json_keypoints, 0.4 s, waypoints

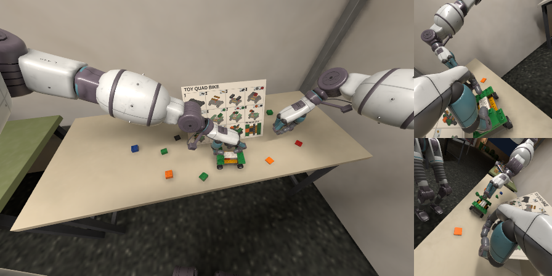R 682 -290 127, 1 0 -100, -27 96 0, 0, tips 23 49 132, 30 67 135, 9 55 81. L 563 -52 93, 3 -18 -98, -13 98 -18, 23, tips 24 -28 133, 25 -88 135, 9 -55 93. Base. Head 6 51. Camera 217 8 610, 63 7 -77, 11 -99 0
{"right": {"points": [681.3, -289.8, 247.4, 684.7, -299.6, 127.4, 679.4, -280.3, 127.4], "thumb": [23.0, 48.5, 131.7], "index": [29.8, 66.5, 134.8], "middle": [9.0, 55.0, 80.9]}, "left": {"points": [559.8, -30.0, 210.9, 560.7, -30.9, 89.0, 566.0, -72.5, 96.8], "thumb": [24.1, -28.2, 133.4], "index": [25.0, -87.6, 134.8], "middle": [8.9, -54.8, 92.6]}, "base": [0.0, 0.0, 0.000], "head": [0.109, 0.885]}

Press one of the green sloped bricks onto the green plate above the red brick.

{"right": {"points": [680.9, -289.3, 247.6, 684.3, -299.1, 127.6, 678.9, -279.9, 127.6], "thumb": [24.6, 56.0, 128.7], "index": [30.4, 59.8, 131.3], "middle": [9.0, 55.1, 79.7]}, "left": {"points": [560.6, -31.8, 201.1, 561.8, -31.7, 79.2, 567.2, -73.7, 86.8], "thumb": [24.2, -28.3, 133.3], "index": [24.8, -87.7, 134.7], "middle": [8.9, -55.0, 92.0]}, "head": [0.102, 0.886]}
